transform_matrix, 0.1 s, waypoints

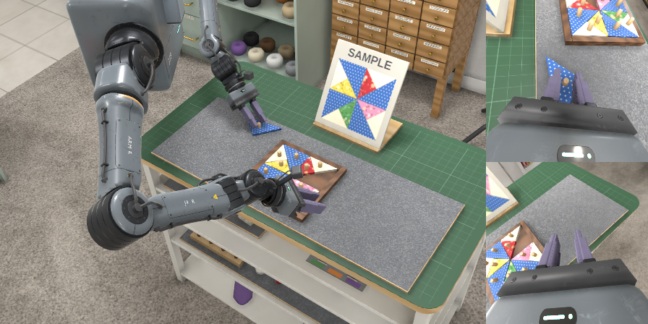R 440 -270 154, 74 30 -60, 37 -93 0, 30. L 263 177 42, 53 -58 -61, -74 -67 0, 26. Base. Camera 420 -1189 1217, -12 70 -70, 99 7 -9
right matrix: 0.557 0.370 0.743 0.440 0.222 -0.929 0.297 -0.270 0.800 -0.001 -0.600 0.154; gripper: 0.030
left matrix: 0.414 -0.740 0.530 0.263 -0.453 -0.673 -0.585 0.177 0.789 0.002 -0.614 0.042; gripper: 0.026
base: 0.000 0.000 0.000

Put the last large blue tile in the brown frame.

right matrix: 0.558 0.373 0.741 0.440 0.225 -0.928 0.297 -0.270 0.798 0.001 -0.602 0.154
left matrix: 0.415 -0.740 0.530 0.263 -0.454 -0.672 -0.584 0.176 0.788 0.002 -0.615 0.039
